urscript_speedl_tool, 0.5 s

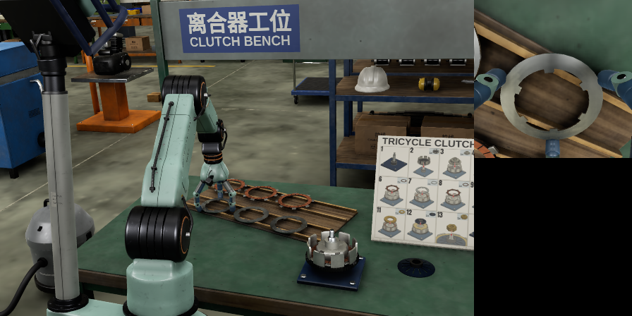R -116 749 1633, 0 100 0, -79 0 61, 106, tips 0 -63 147, 52 30 147, -53 30 147. Base. Camera 772, -2 34 94, 100 7 0

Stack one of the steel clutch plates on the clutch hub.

speedl(in_tool([0.005, -0.018, -0.064, 0.00, 0.00, 0.00]), a=5)
rq_move(91)
set_thumb([0.000, 0.000, 0.000])
set_index([0.000, 0.000, 0.000])
set_middle([0.000, 0.000, 0.000])
set_base([0.000, 0.000, 0.000])
